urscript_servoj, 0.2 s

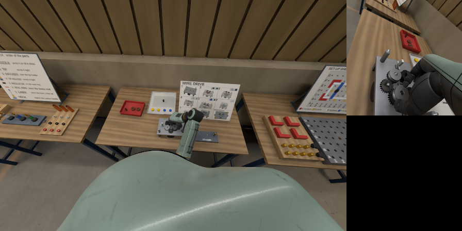R joints 47 8 107 36 -100 -62, 467 -231 114, 0 1 -100, 89 45 1, 19, tips 20 30 149, 20 82 150, 8 54 76, -13 52 68. Torso joints 720. Base. Head -26 56. Camera 94 -32 888, 50 -25 -83, -44 -90 0
servoj([0.8187, 0.1327, 1.8652, 0.6334, -1.7493, -1.0870])
rq_move(213)
set_thumb([0.020, 0.030, 0.149])
set_index([0.020, 0.082, 0.150])
set_middle([0.008, 0.054, 0.076])
set_ring([-0.013, 0.052, 0.068])
set_torso([0.720])
set_base([0.000, 0.000, 0.0000])
set_head([-0.4575, 0.9790])

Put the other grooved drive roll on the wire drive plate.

servoj([0.8223, 0.1283, 1.8520, 0.6410, -1.7377, -1.0960])
rq_move(246)
set_thumb([0.021, 0.049, 0.144])
set_index([0.023, 0.063, 0.145])
set_base([0.000, 0.000, -0.0001])
set_head([-0.4546, 0.9789])
